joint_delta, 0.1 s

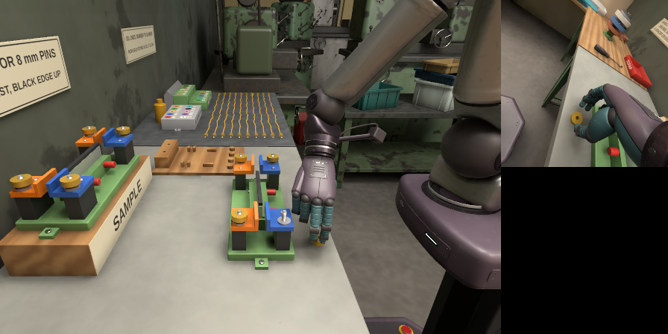R joints -17 16 -34 131 60 56 -135, 354 46 39, 0 0 -100, 26 96 0, 36, tips 15 21 124, 24 73 126, 6 72 126, -10 40 66, -22 39 60. Torso joints 625. Base. Camera 502 531 408, -3 -90 -44, -100 2 1

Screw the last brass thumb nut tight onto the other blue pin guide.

R505513504502513498483499t500500500i500500500m500500500r500500500l500500500 B500500500
